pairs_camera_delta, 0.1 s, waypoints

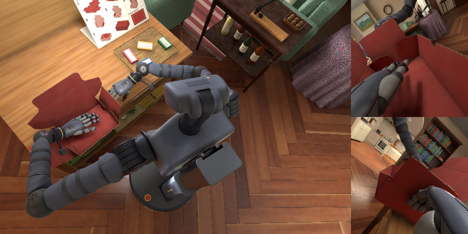R -312 -84 1158, -49 62 61, -54 34 -77, 66, tips 15 6 125, 21 87 125, 4 87 125, -13 88 121, -27 90 109. L -471 80 1127, 12 26 96, -71 70 -10, 29, tips 55 -104 74, 27 -143 97, 5 -153 102, -18 -145 97, -40 -123 85. Base. Camera 1917, 16 -37 -91

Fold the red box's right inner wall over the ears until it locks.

R: position x=-1 y=+0 z=+0 rotation rx=+0.1 ry=+0.0 rz=+0.0 grip=+1 thumb thumb_x=+0 thumb_y=-1 thumb_z=+0 index index_x=+0 index_y=+0 index_z=+0 middle middle_x=-1 middle_y=+0 middle_z=+0 ring ring_x=+0 ring_y=+0 ring_z=+0 little little_x=+0 little_y=+1 little_z=+0 | L: position x=-17 y=+6 z=+0 rotation rx=-2.7 ry=-8.6 rz=+1.9 thumb thumb_x=+2 thumb_y=+1 thumb_z=+0 index index_x=+0 index_y=+0 index_z=+0 ring ring_x=+1 ring_y=+1 ring_z=+0 little little_x=+0 little_y=+0 little_z=+0 | base forward=+0 left=+0 turn_left=+0.0
